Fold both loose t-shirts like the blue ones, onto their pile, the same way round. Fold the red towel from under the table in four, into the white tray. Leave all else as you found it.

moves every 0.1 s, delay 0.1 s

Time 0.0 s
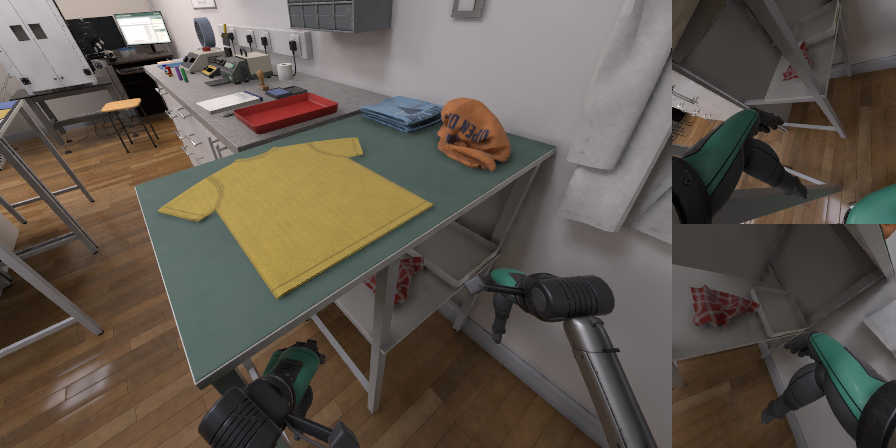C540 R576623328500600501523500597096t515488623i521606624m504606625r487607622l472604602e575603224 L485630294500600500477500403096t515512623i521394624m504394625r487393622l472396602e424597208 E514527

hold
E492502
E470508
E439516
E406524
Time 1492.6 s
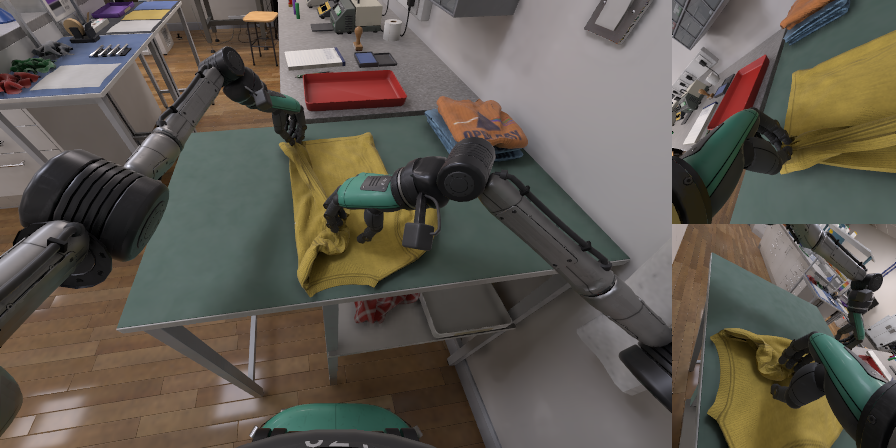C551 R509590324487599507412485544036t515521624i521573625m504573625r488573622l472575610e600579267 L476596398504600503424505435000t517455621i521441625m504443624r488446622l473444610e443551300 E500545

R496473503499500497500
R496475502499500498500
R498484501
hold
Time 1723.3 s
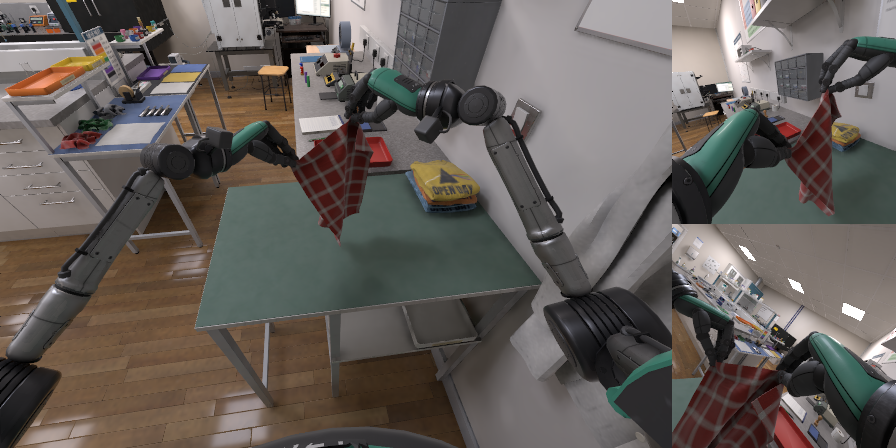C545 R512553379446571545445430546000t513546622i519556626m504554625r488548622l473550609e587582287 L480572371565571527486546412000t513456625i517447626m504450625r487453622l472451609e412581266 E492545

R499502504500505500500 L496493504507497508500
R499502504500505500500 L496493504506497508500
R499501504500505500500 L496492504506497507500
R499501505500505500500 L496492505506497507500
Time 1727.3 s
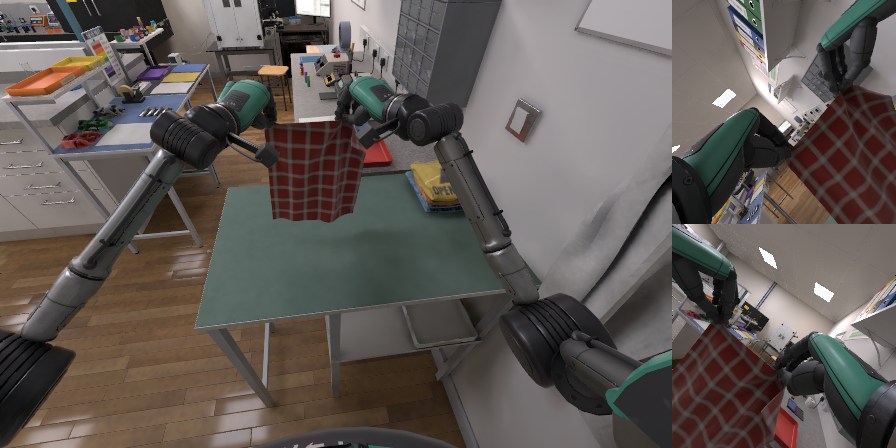C545 R508558390461571559462429559000t515548621i526551625m504554625r488548622l473550609e574587287 L470558385509569572468571437000t513456625i517447626m504450625r487453622l472451609e415579271 E492545

Ri496485493
hold
hold
hold
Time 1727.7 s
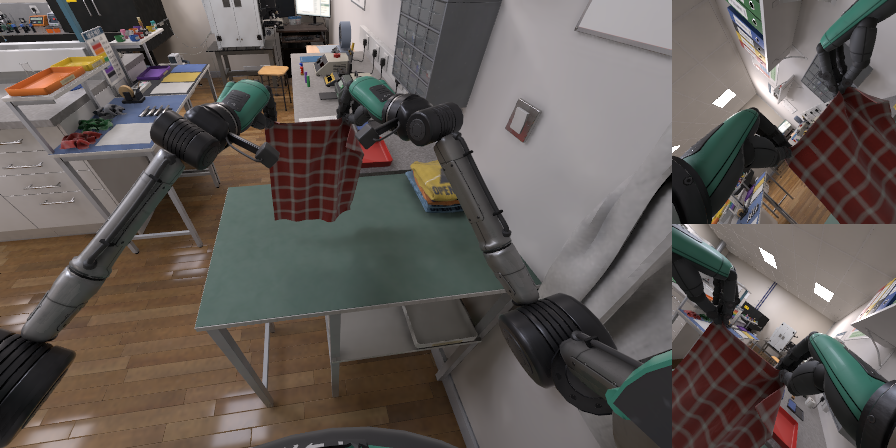C545 R508558390461571559462429559000t513549621i521553626m504554625r488548622l473550609e574587287 L470558385509569572468571437000t513456625i517447626m504450625r487453622l472451609e415579271 E492545

hold
hold
hold
hold
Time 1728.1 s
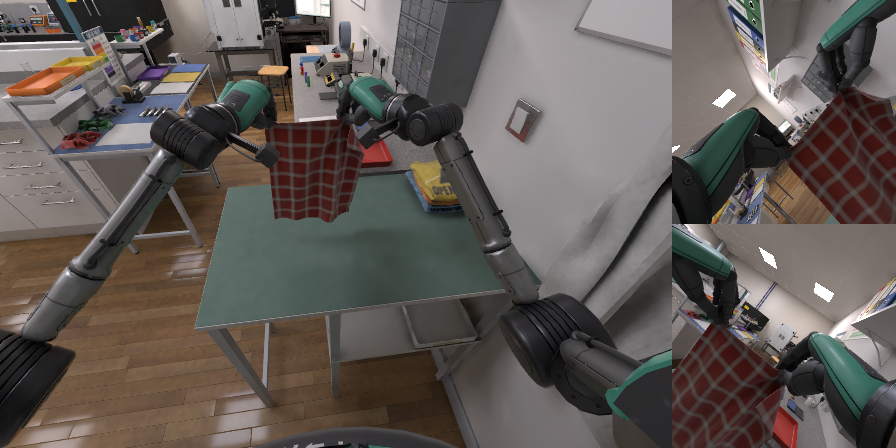C545 R508558390461571559462429559000t513549621i521553626m504554625r488548622l473550609e574587287 L470558385509569572468571437000t513456625i517447626m504450625r487453622l472451609e415579271 E492545

hold
hold
hold
hold
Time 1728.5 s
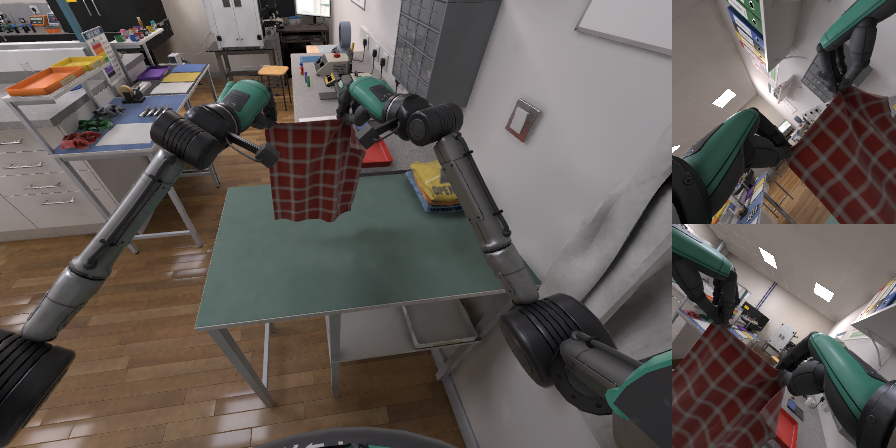C545 R508558390461571559462429559000t513549621i521553626m504554625r488548622l473550609e574587287 L470558385509569572468571437000t513456625i517447626m504450625r487453622l472451609e415579271 E492545

hold
hold
hold
hold
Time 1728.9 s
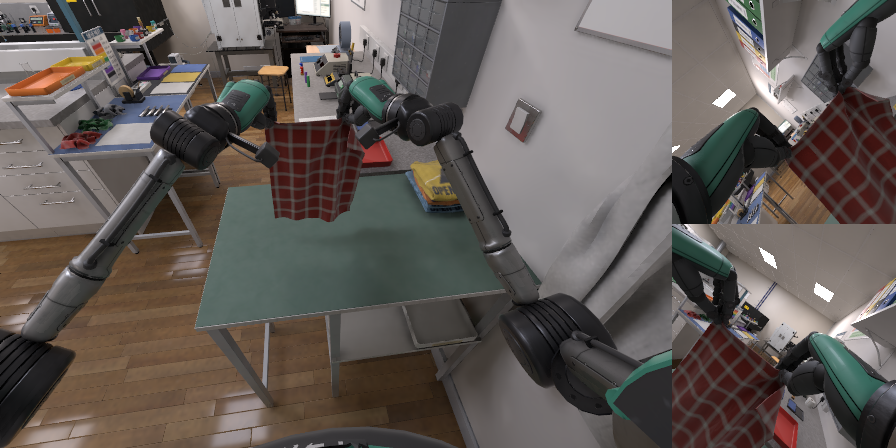C545 R508558390461571559462429559000t513549621i521553626m504554625r488548622l473550609e574587287 L470558385509569572468571437000t513456625i517447626m504450625r487453622l472451609e415579271 E492545

hold
hold
hold
hold
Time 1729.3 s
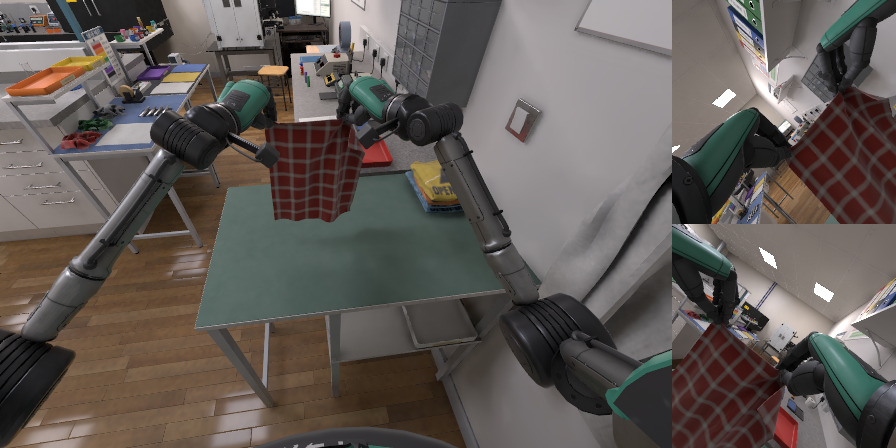C545 R508558390461571559462429559000t513549621i521553626m504554625r488548622l473550609e574587287 L470558385509569572468571437000t513456625i517447626m504450625r487453622l472451609e415579271 E492545

hold
hold
hold
hold
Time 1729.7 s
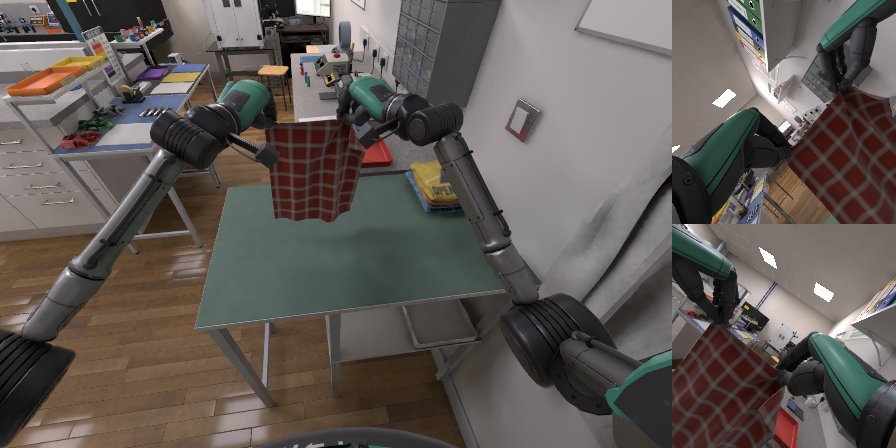C545 R508558390461571559462429559000t513549621i521553626m504554625r488548622l473550609e574587287 L470558385509569572468571437000t513456625i517447626m504450625r487453622l472451609e415579271 E492545

hold
R499499510 L498500510
R498500520 L497500520
R498500525 L496500524
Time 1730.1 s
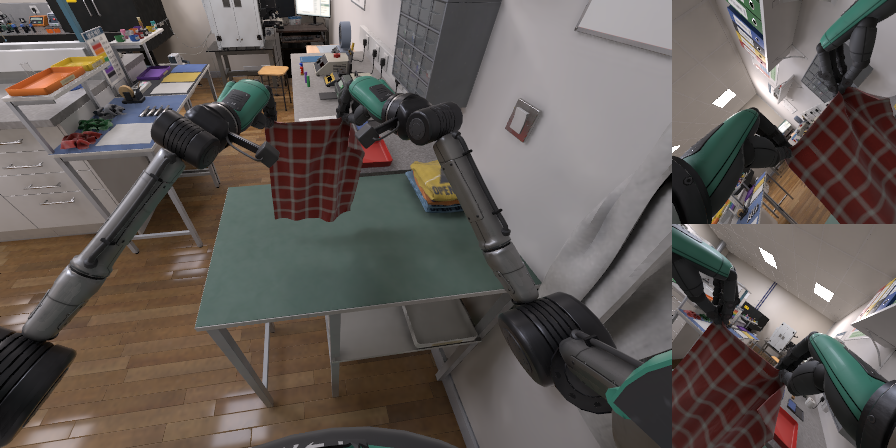C545 R508558392461571559462429559000t513549621i521553626m504554625r488548622l473550609e574587289 L470558386509569572468571437000t513456625i517447626m504450625r487453622l472451609e415578273 E492545

R498501525 L496500525
R498500524 L496500524
R498500524 L496500523
R498499523 L496500523
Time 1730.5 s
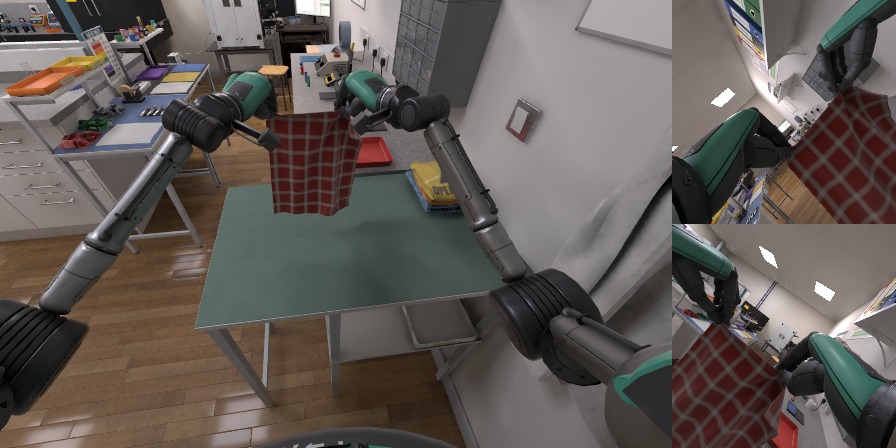C545 R507559402461571559462429559000t513549621i521553626m504554625r488548622l473550609e571582294 L468558397509569572468570437000t513456625i517447626m504450625r487453622l472451609e418574278 E492545

R498499523 L496499524
R498500524 L496500524
R498500523 L496500522
R499500514 L497499514
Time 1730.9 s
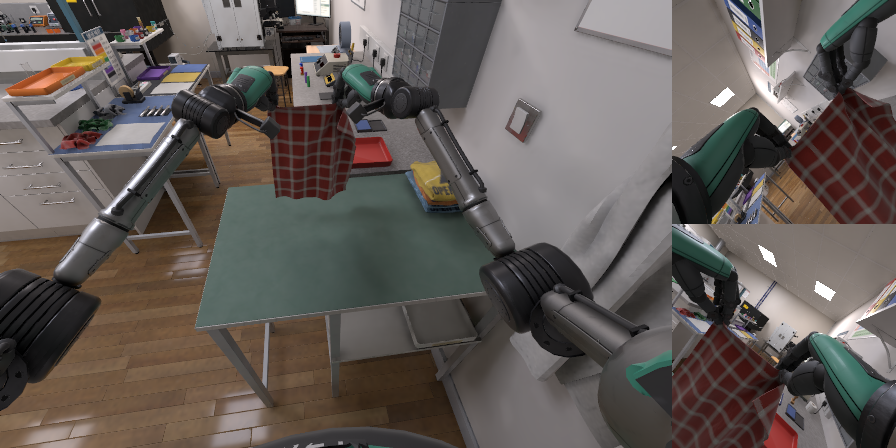C545 R505559412461571559462429559000t513549621i521553626m504554625r488548622l473550609e567575300 L467558407509569572468570437000t513456625i517447626m504450625r487453622l472451609e422568284 E492545

hold
L499500499501499501500
R501498499
L499500499
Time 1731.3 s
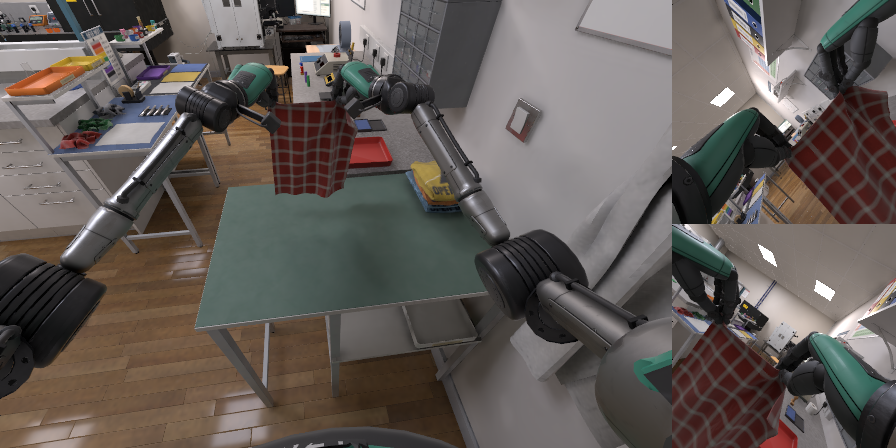C545 R505559416461571559462429559000t513549621i521553626m504554625r488548622l473550609e566573302 L466558411508568573468571437000t513456625i517447626m504450625r487453622l472451609e423566286 E492545

hold
R501502501 L499502501
R501508500e501507500 L499508500e500507500
R501516500e502515500 L499516499e501518500
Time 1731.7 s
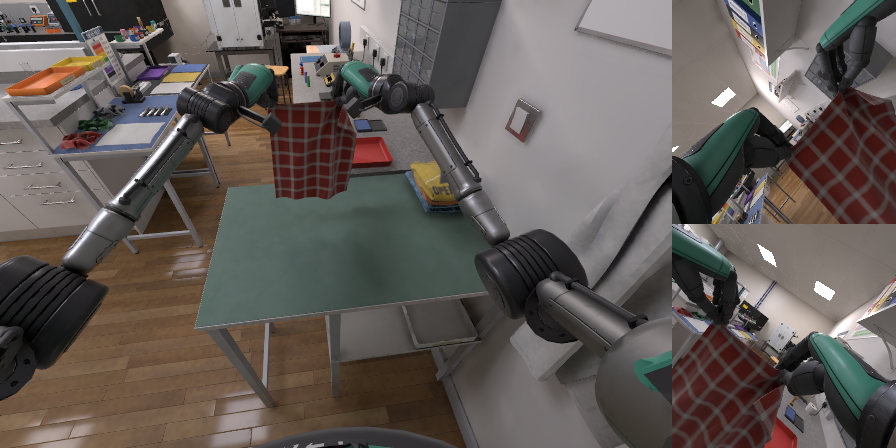C545 R505559416461571559462429559000t513549621i521553626m504554625r488548622l473550609e566573302 L466559411508568573468571437000t513456625i517447626m504450625r487453622l472451609e424566286 E492545

R501524500e502522501 L499524500e503527500
R501526500e502524501 L499526501e504529500
R501524500e502523501 L499524500e503527500
R501520500e502521501 L499520500e502524500
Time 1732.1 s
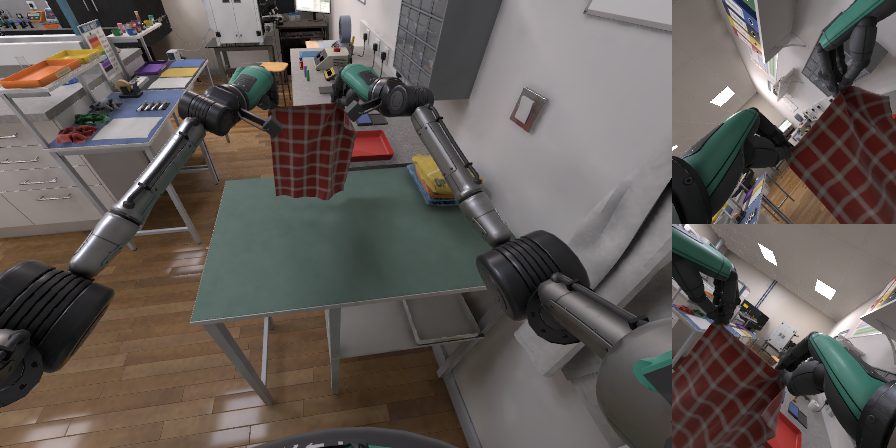C545 R505561416461571559462429559000t513549621i521553626m504554625r488548622l473550609e566573302 L466560410508568573468571437000t513456625i517447626m504450625r487453622l472451609e425568285 E492545

R501517500e502519502 L499517500500500500500e502523501
R501516500e502520502 L499517499e502523501
R501514499e502520503 L499514499e502523502
Re502515503 L499506499e502518503
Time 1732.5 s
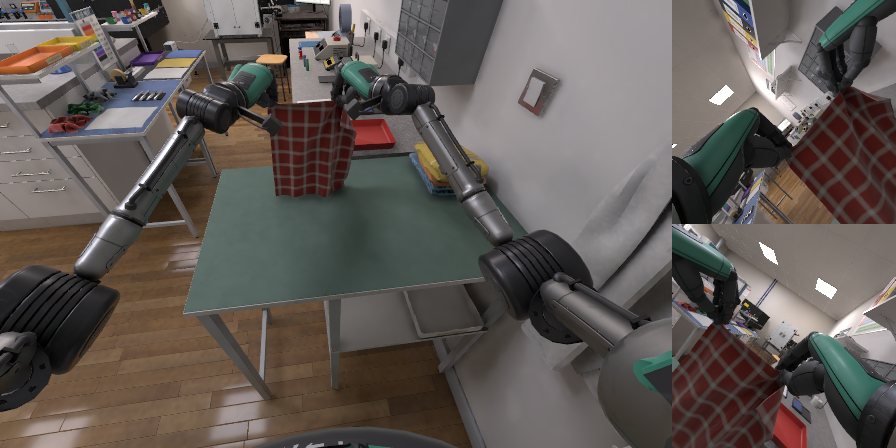C546 R505560414461571559462429559000t513549621i521553626m504554625r488548622l473550609e567574301 L467560409508568572468571437000t513456625i517447626m504450625r487453622l472451609e427571284 E492545

Le501508502
hold
hold
hold
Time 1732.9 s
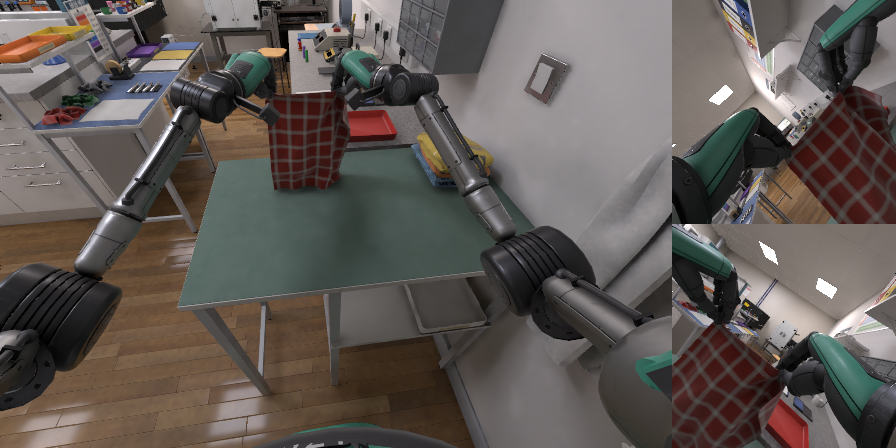C547 R505557413461571559462429559000t513549621i521553626m504554625r488548622l473550609e568573301 L467557408508568572468571437000t513456625i517447626m504450625r487453622l472451609e427570284 E492545

hold
hold
hold
hold
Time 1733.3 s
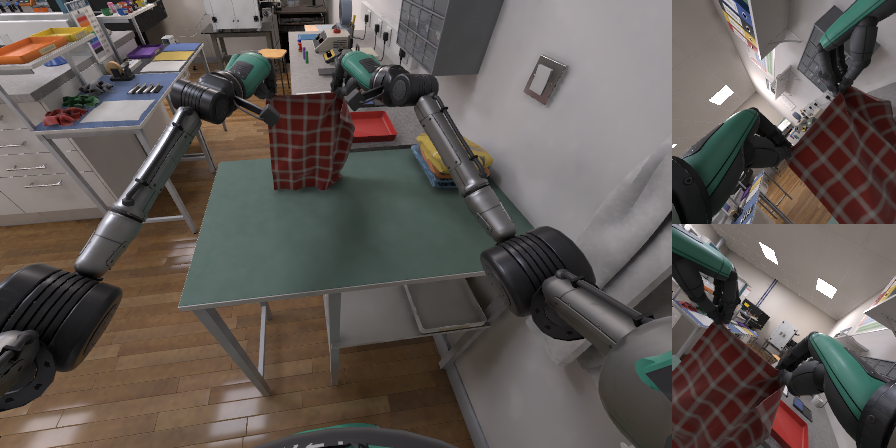C546 R505558413461571559462429559000t513549621i521553626m504554625r488548622l473550609e568573301 L467557408508568573468571437000t513456625i517447626m504450625r487453622l472451609e427570284 E492545

hold
hold
hold
hold
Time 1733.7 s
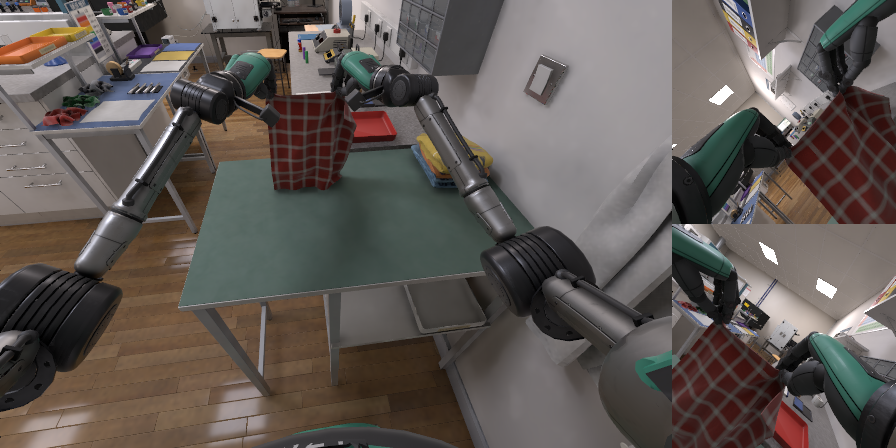C546 R505558413461571559462429559000t513549621i521553626m504554625r488548622l473550609e568573301 L467557408508568573468571437000t513456625i517447626m504450625r487453622l472451609e427570284 E492545

hold
hold
R502505493 L500505493
R504510487 L501511486
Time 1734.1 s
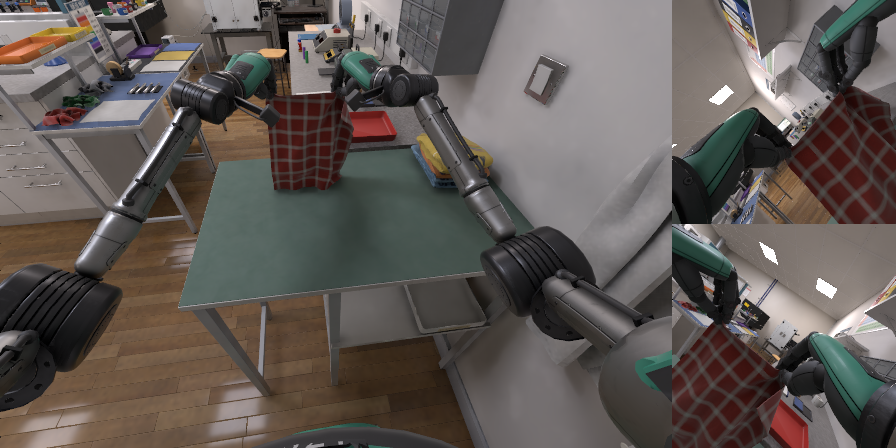C546 R505558413461571559462429559000t513549621i521553626m504554625r488548622l473550609e568573301 L467557408508568573468571437000t513456625i517447626m504450625r487453622l472451609e427570284 E492545

R504513484 L501514483
R504512484 L501513483
R504513484 L501513483
R504513484 L500513484
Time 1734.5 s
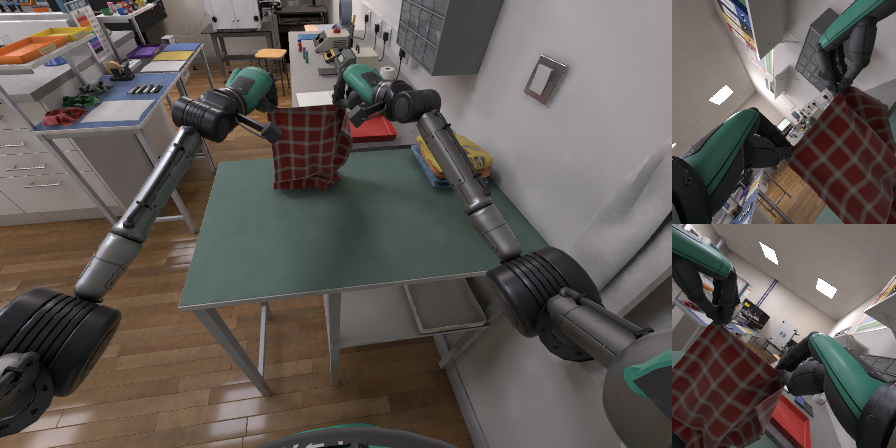C546 R506563407461570560462429559000t513549621i521553626m504555625r488548622l473550609e571579296 L468563402508568573468571437000t513456625i517447626m504450625r487453622l472451609e426576279 E492545

R504513484500500499500 L500514484
R504513484 L501514484
R504513484 L501513483
R504512483 L500513482
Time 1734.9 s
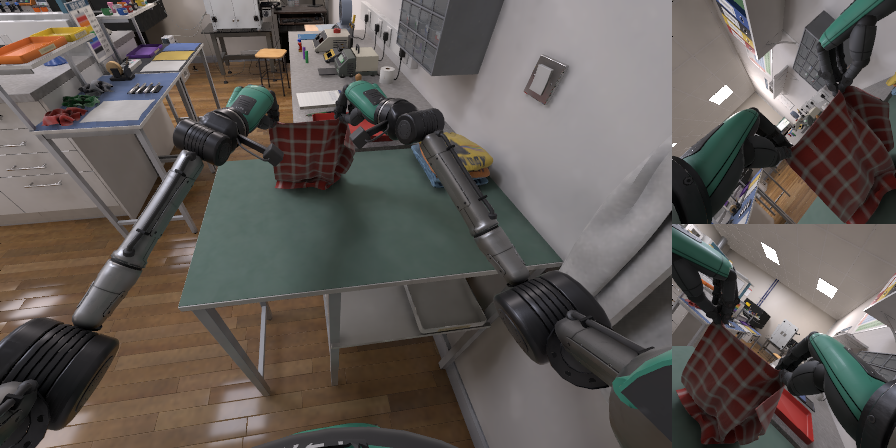C546 R507569399462571560461429559000t513549621i521553626m504555625r488548622l473550609e574585288 L469569394508568573468571437000t513456625i517447626m504450625r487453622l472451609e425584271 E492545

R504512482 L500513481
R504513482 L501513481
R504513482 L501513482
R504513482 L501513482
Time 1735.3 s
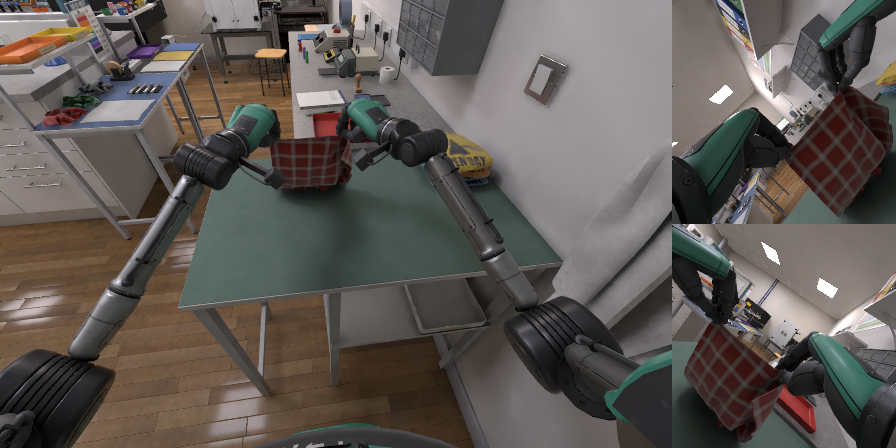C546 R508574393462571559461429559000t513549621i521553626m504555625r488548622l473550609e576589283 L470574387508568573468571437000t513456625i517447626m504450625r487453622l472451609e424588266 E492545

R504513482 L501513482
R504513482 L500513482
R504513482 L500513482
R504513482 L501513482
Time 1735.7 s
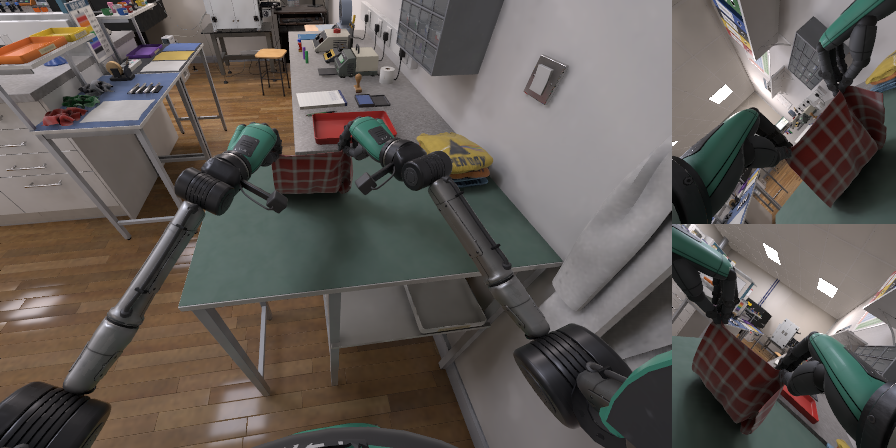C546 R509580385462571560461429559000t513549621i521554626m504555625r488548622l473550609e579593275 L471580379508568573468571437000t513456625i517447626m504450625r487453622l472451609e424593258 E492545

R504513482 L501513481
R504513482 L501513481
R504513482 L500513482
R504512483 L500512483
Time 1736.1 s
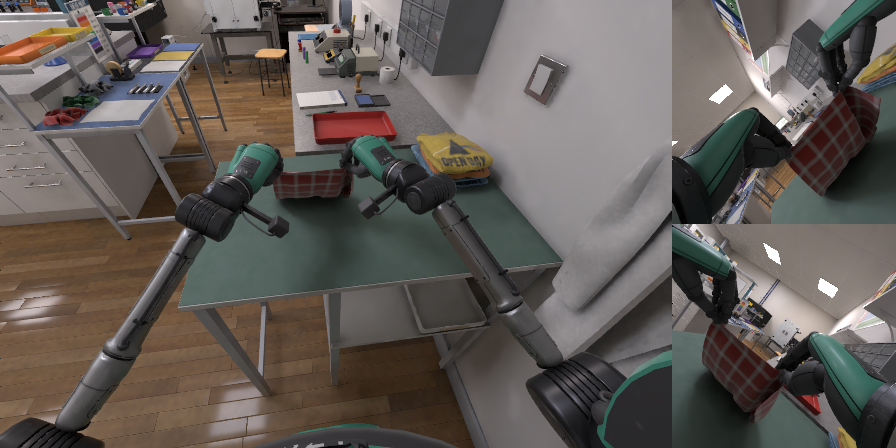C546 R511585377462571560461429559000t513549621i521554626m504555625r488548622l473550609e581597267 L472586371508568573468571437000t513456625i517447626m504450625r487453622l472451609e424597250 E492545

R503507490 L500507489
R502502497
hold
L498501501
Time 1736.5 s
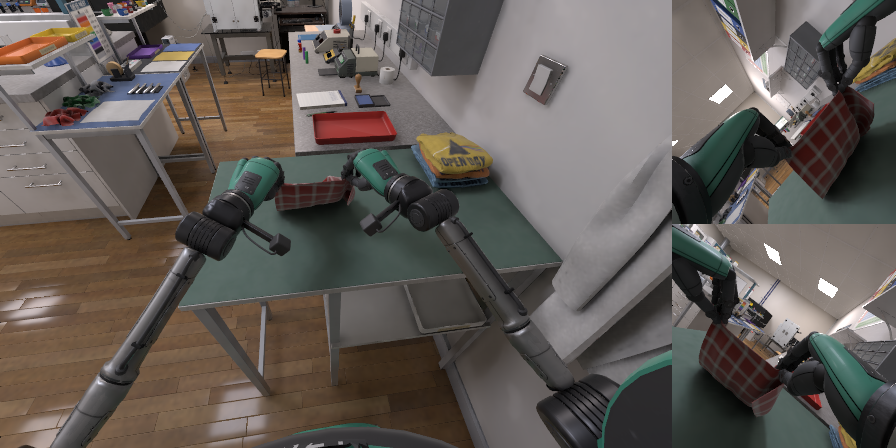C546 R511589373462571560461429559000t513549621i521554626m504555625r488548622l473550609e582598262 L473589367508568573468571437000t513456625i517447626m504450625r487453622l472451609e424598245 E492545

hold
hold
hold
hold
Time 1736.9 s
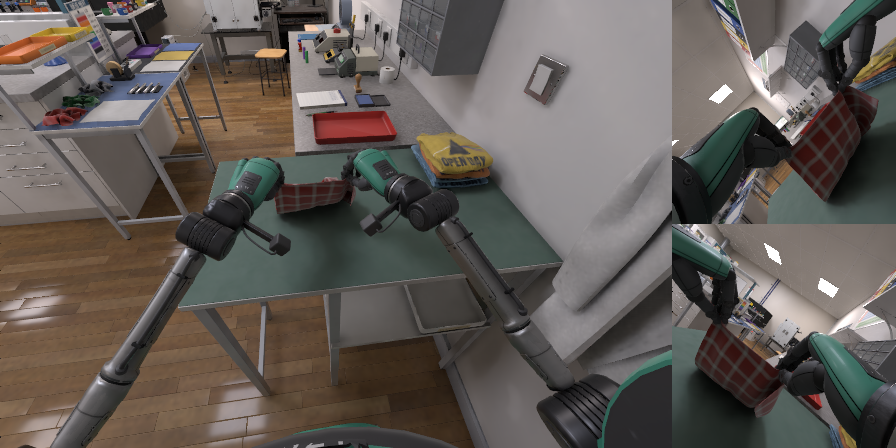C546 R511589373462571560461429559000t513549621i521554626m504555625r488548622l473550609e582598262 L473589367508568572468571437000t513456625i517447626m504450625r487453622l472451609e424598245 E492545

hold
hold
hold
R502506492 L499505492
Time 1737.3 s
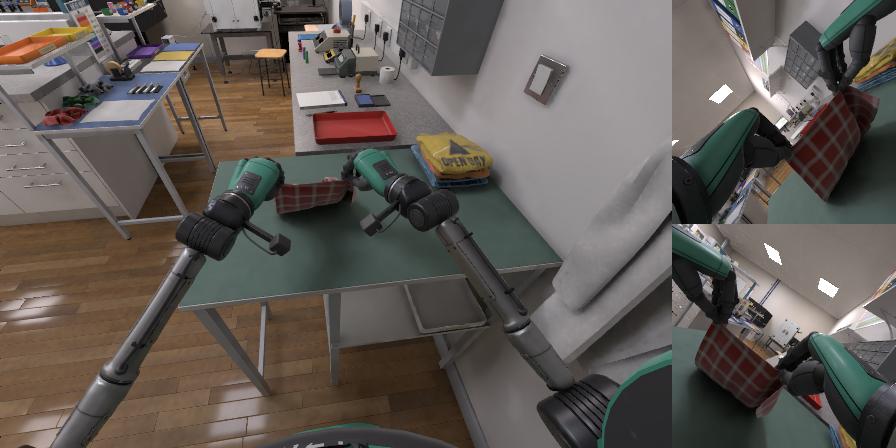C546 R511589373462571559461429559000t513549621i521554626m504555625r488548622l473550609e582598262 L473589367508568572468571437000t513456625i517447626m504450625r487453622l472451609e424598245 E492545

R503512484 L500511484
R504513481 L501513481
R505513481 L501513481
R504513482 L501514482
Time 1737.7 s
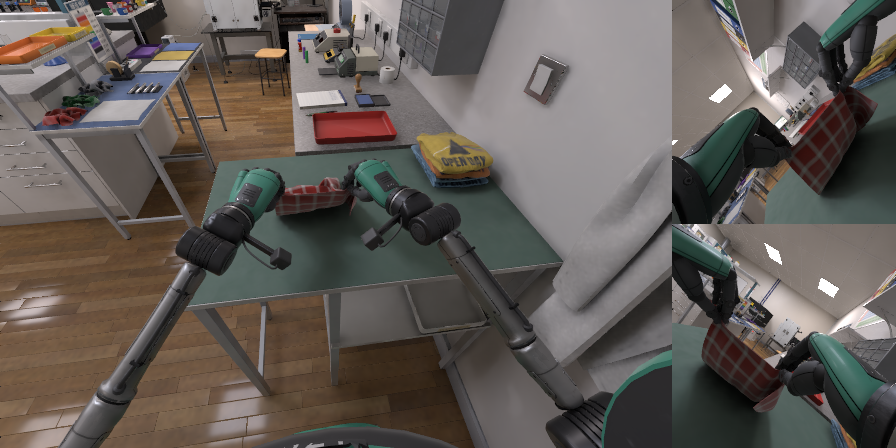C546 R512593367462571559461429559000t513549621i521554626m504555625r488548622l473550609e584599256 L473593362508568572468571437000t513456625i517447626m504450625r487453622l472451609e425600239 E492545

R504514482 L501514482
R504514482 L501513482
R504513482 L501513481
R504513482 L501513481
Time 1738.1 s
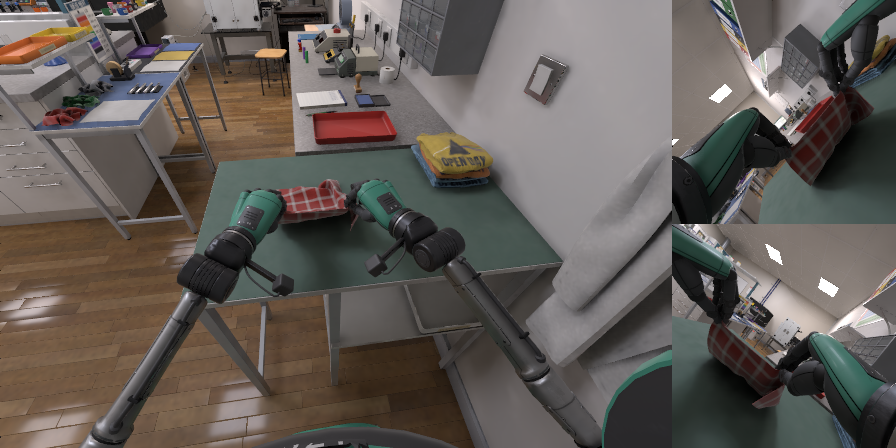C546 R513599359462571560461429559000t513549621i521554626m504555625r488548622l473550609e586600247 L474599354508568572468571437000t513456625i517447626m504450625r487453622l472451609e427602229 E492545

R504514481 L500514481
R504514480 L501514481
R504513480 L501513480
R505513479 L501513479
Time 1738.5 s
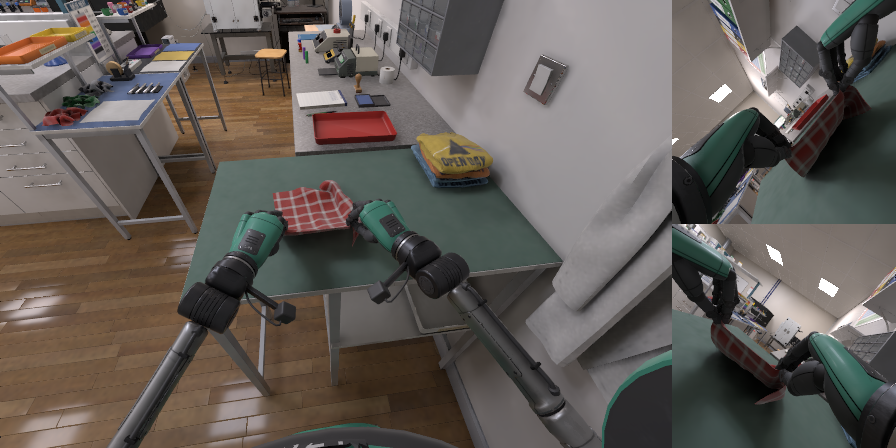C546 R514605351462571560462429559000t513549621i521554626m504555625r488548622l473550609e587600238 L476605346508568572468571437000t513456625i517447626m504450625r487453622l472451609e429603220 E492545

R505513479 L501514479
R505513479 L501513479
R504512481 L501512480
R503508488 L500508488
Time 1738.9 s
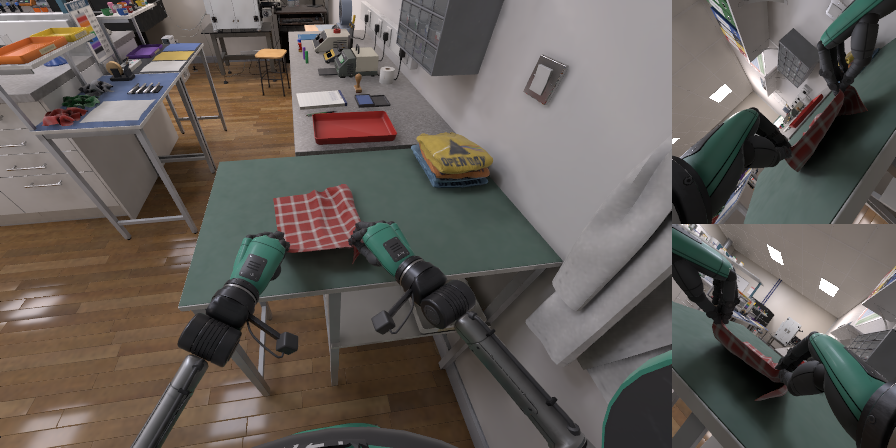C546 R515610342462571560462429559000t513549621i521554626m504555625r488548622l473550609e589598229 L477611337508568572467571437000t513456625i517447626m504450625r487453622l472451609e432602209 E492545

R502503496 L499503496
hold
hold
hold
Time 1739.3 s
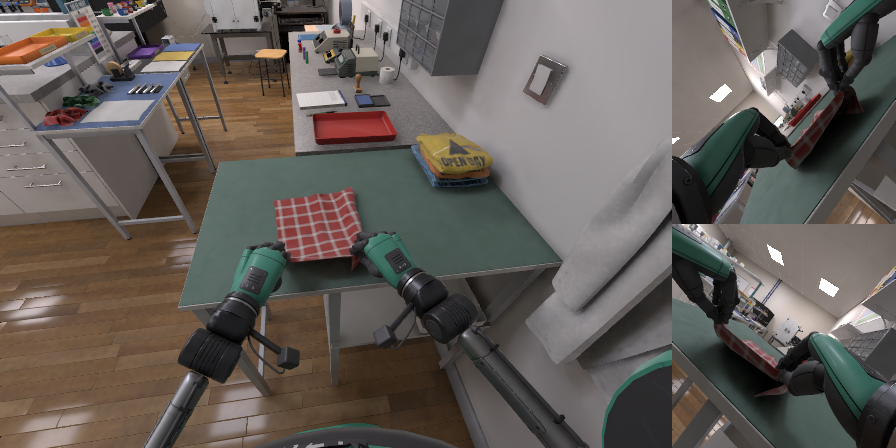C546 R516612339462571560462429559000t513549621i521554626m504555625r488548622l473550609e589597225 L477613333508568572467571437000t513456625i517447626m504450625r487453622l472451609e433601206 E492545

hold
R497502498 L494501497
R492504496 L489503495
R490504495 L487504495
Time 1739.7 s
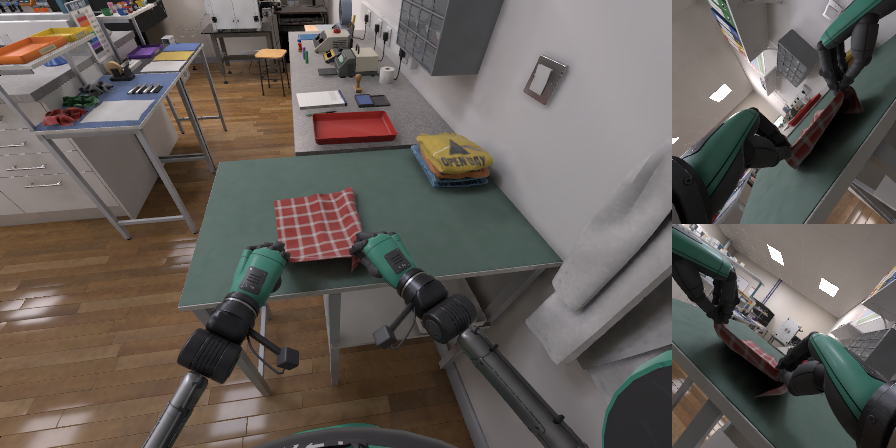C546 R514613338462571560462429559000t513549621i521554626m504555625r488548622l473550609e587598225 L476613333508569572467570437000t513456625i517447626m504450625r487453622l472451609e431600204 E492545

R490504494 L487504495
R490504494 L487504494
R490504495 L487504494
R491505495 L487504495
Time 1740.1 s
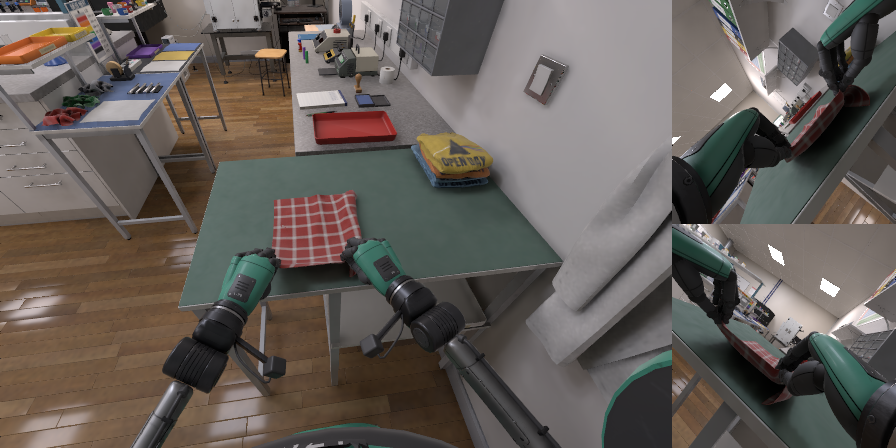C546 R510615336462571560462429559000t513549621i521554626m504555625r488548622l473550609e584599223 L472615331508569572467571437000t513456625i517447626m504450625r487453622l472451609e429599202 E492545

R490504495 L487504495
R490503495 L487504495
R490502495 L487503494
R490502495 L488502494
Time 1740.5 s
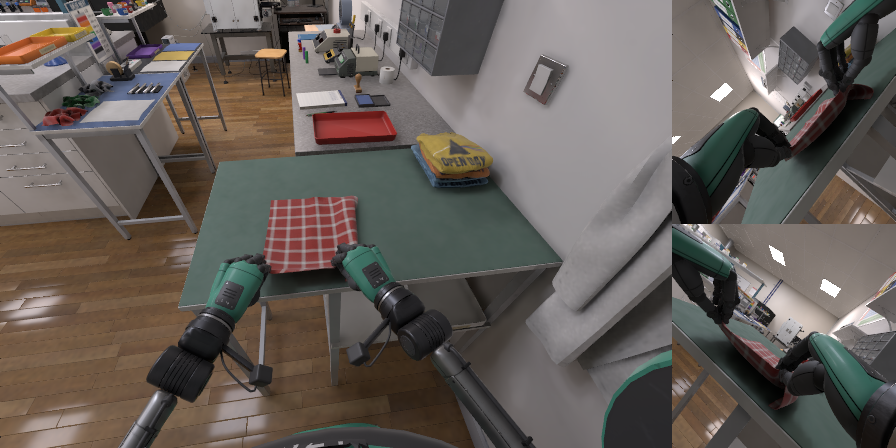C546 R506617334462571560461429559000t513549621i521554626m504555625r488548622l473550609e579600220 L467617329508568572467571437000t513456625i517447626m504450625r487453622l472451609e425597200 E492545

R491502494 L488502494
R491502494 L487502495
R490502495 L487503495
R490502495 L487502494
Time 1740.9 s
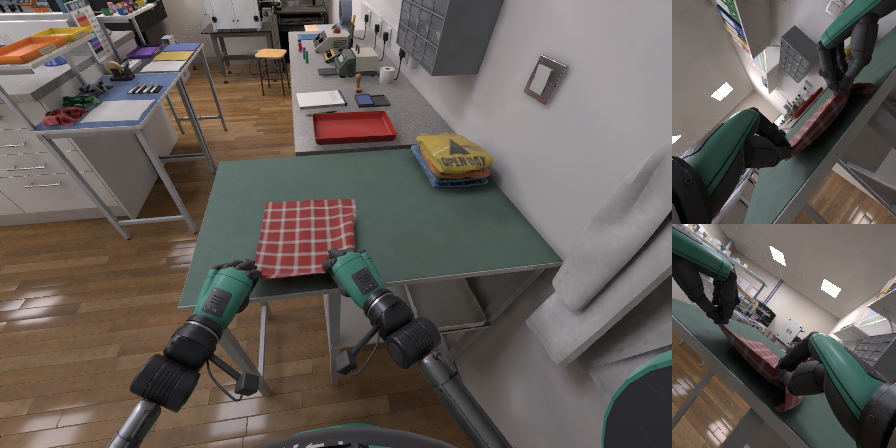C546 R500618331462571560461429559000t513549621i521554626m504555625r488548622l473550609e573600218 L462618326508568572467571437000t513456625i517447626m504450625r487453622l472451609e421594196 E492545

R490502494 L487502494
R490502494 L488502494
R491502495 L488502495
R495501497 L492501497
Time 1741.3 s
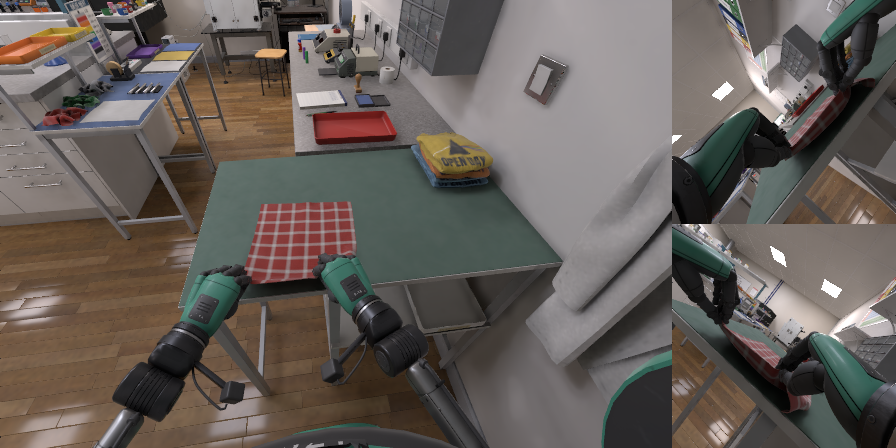C546 R496618329462571560461429559000t513549621i521554626m504555625r488548622l473550609e570600216 L457619324509568572467571437000t513456625i517447626m504450625r487453622l472451609e419592194 E492545

hold
hold
hold
hold
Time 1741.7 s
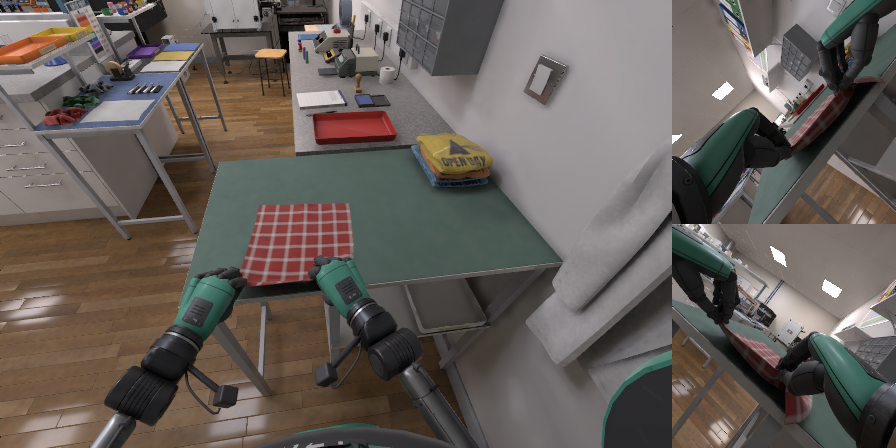C546 R494619328462571560461429559000t513549621i521554626m504555625r488548622l473550609e569600215 L456619323509568572467571437000t513456625i517447626m504450625r487453622l472451609e418591194 E492545

hold
Re507500504 L498500500
Re513500508
Re515500510
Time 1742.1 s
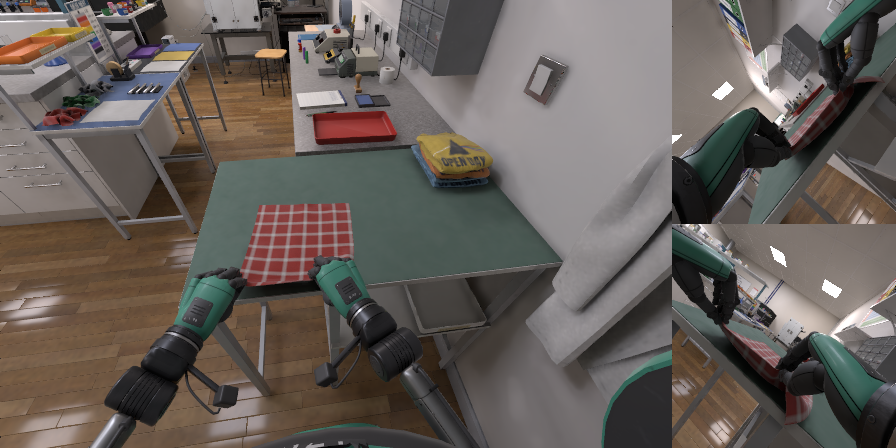C546 R494619328462571560461429559000t513549621i521554626m504555625r488548622l473550609e570600216 L456619323508568572467571437000t513456625i517447626m504450625r487453622l472451609e419591194 E492545

R502500501e515500510
Re516500511
Re517500513
Re518499514
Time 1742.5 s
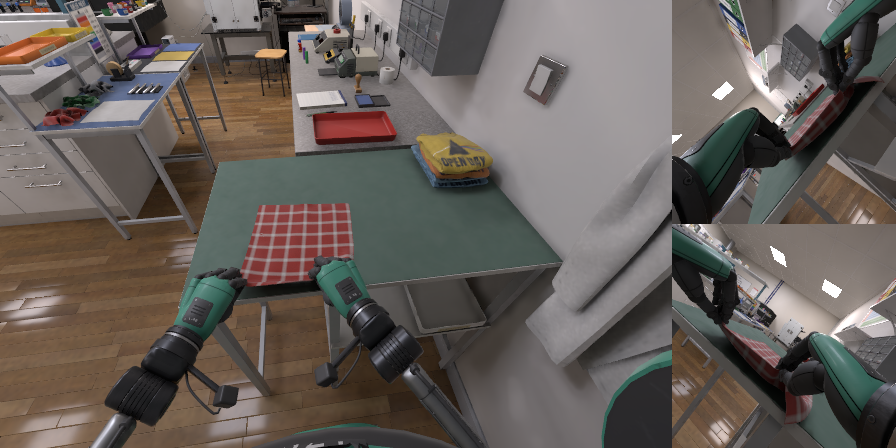C546 R494619328462571560461429559000t513549621i521554626m504555625r488548622l473550609e577600221 L456619323508568572467571437000t513456625i517447626m504450625r487453622l472451609e419591194 E492545

Re520498516
Re521497519
Re523495522
Re526493527
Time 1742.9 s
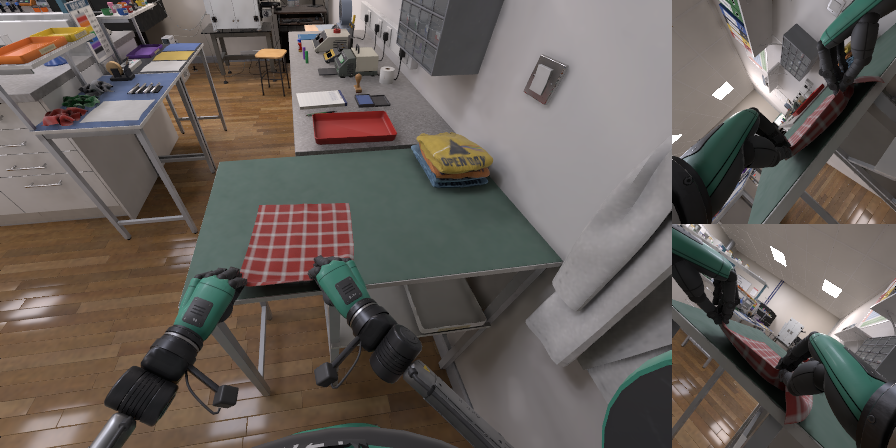C546 R494619328462571560461429559000t513549621i521554626m504555625r488548622l473550609e583600226 L456619323508568572467571437000t513456625i517447626m504450625r487453622l472451609e418591194 E492545

Re527491532
R502501500501501501500e519493522 L498500499
R503502497505504502500e498501492 L498501498
R502504493508507503500 L497502496
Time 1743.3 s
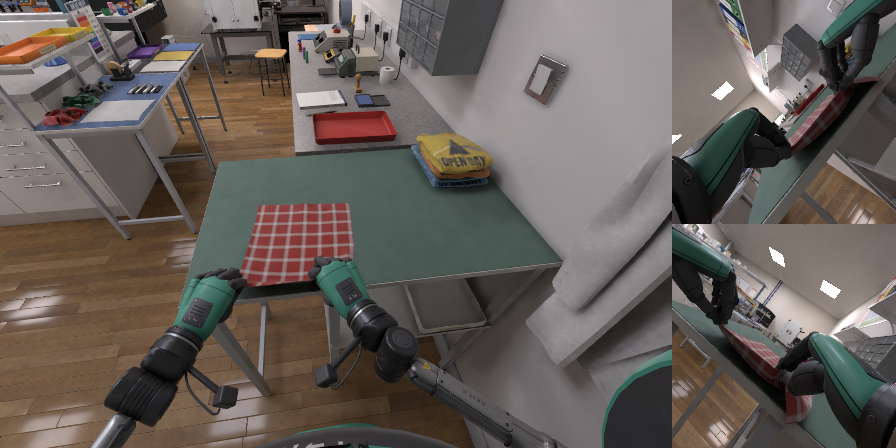C546 R494619328462569561463428559000t513549621i521554626m504555625r488548622l473550609e592597237 L456619322508569572467571437000t513456625i517447626m504450625r487453622l472451609e418591193 E492545

R502506491509508503500 L497503495
R502506491509508503500 L497503495
R503506492509508504500 L497503496
R503506493509508504500 L497503497
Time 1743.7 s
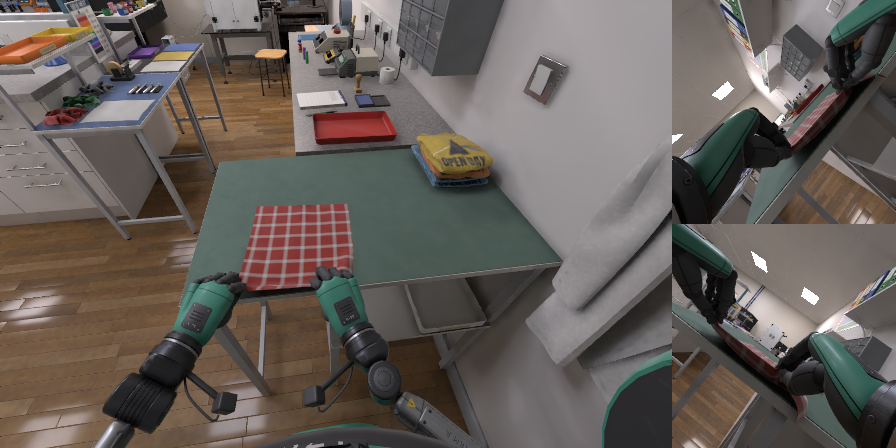C546 R495621325466559573473419553000t513549621i521554626m504555626r488548622l473550609e585599226 L456620321509568572467571437000t513456625i517447626m504450625r487453622l472451609e419591192 E492545

R503505493509508504500 L497503497
R503505493510508504500 L496503497
R503505493510508503500 L496503496t505470486
R503505493509508503500i498482492 L496503496
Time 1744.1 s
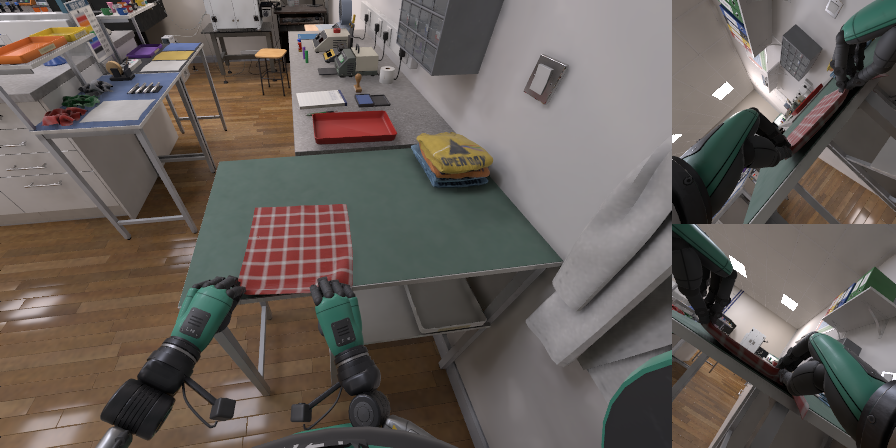C546 R495623321473545585485411542000t513549621i521554626m504555626r488548622l473550609e583600228 L455622319509568572467571437000t513456625i517447626m504450625r487453622l472451609e420590190 E492545

R503505493509508504500 L496503496
R503504494508507503500 L496503497
R503503497
R504501500502502500500
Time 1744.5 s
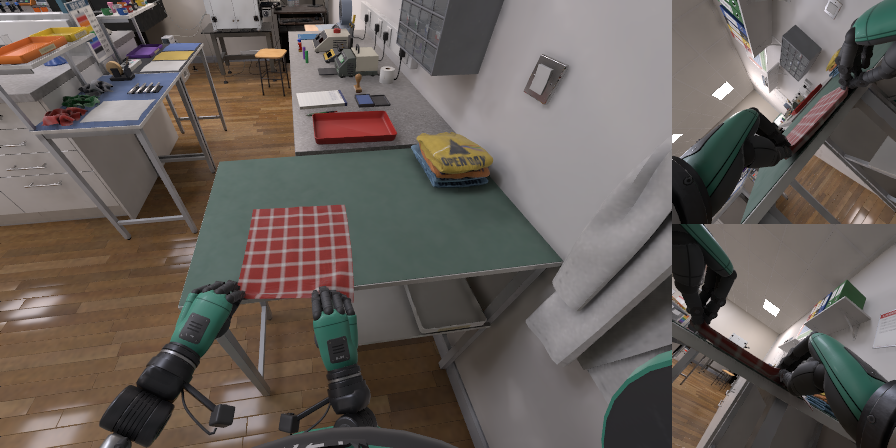C546 R495624319478535591492406534000t512549621i519555626m504555626r488548622l473550609e579602229 L455623318509568572467571437000t513455625i517446626m504450625r487453622l472451609e420589189 E492545

hold
R504500501500501500500
hold
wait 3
Re507499509
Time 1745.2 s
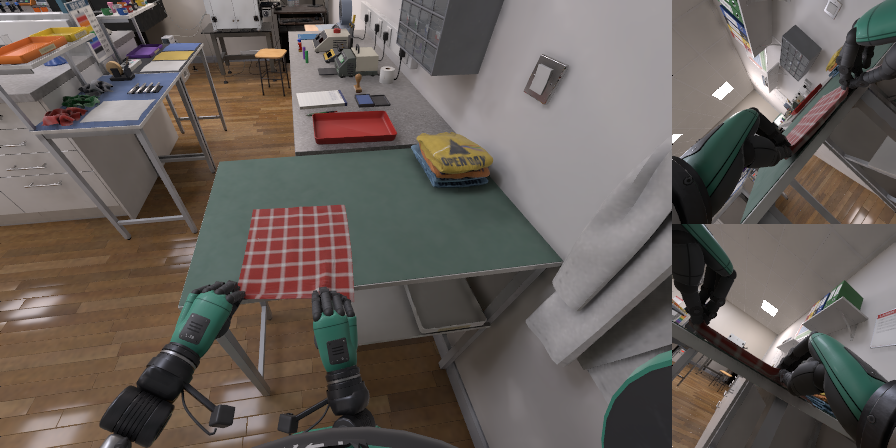C546 R495625319479535591492406534000t512549621i519556626m504555626r488548622l473550609e578602229 L455623318509568572467571437000t513455625i517446626m504450625r487453622l472451609e420589189 E492545

Re510499516
R503502501500503500500t505513494i501485494m501493497r500502500l499502500e504500512
R502505500500506500500t504503499i501491496m500496498r500504500l499504500e495502506
R502507499500505499500t503488503i501502499m500504499r500512500l500509500e494502504
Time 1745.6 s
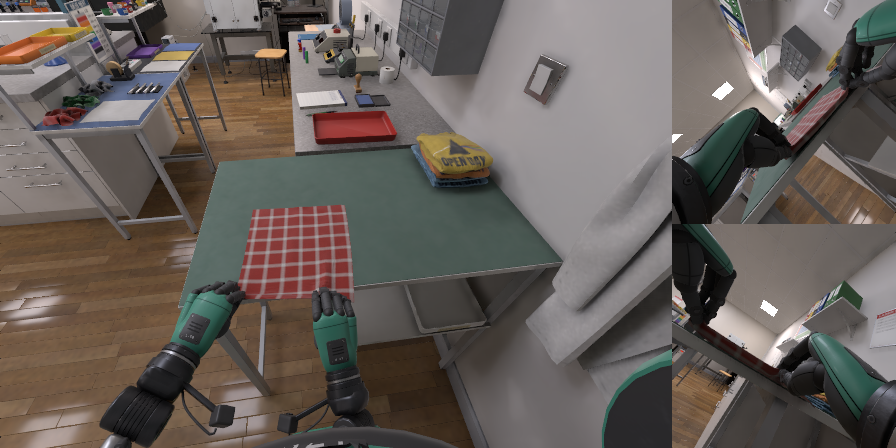C546 R495625319480534592493406534000t513549621i519556626m504555626r488548622l473550609e580602233 L455623318509568572467571437000t513455625i517446626m504450625r487453622l472451609e420589189 E492545

R503507500t502479503i500513500m500511499r500515500l500517500e499500506
R504505500500501500500t501473502i500514498m501519499r500519501l500518500e503500507
R503503500t500481501i500514499m500514500r500511500l500511500e503500507
R507502501t500492500i500505499m500506500r500508499l501508500e506499505
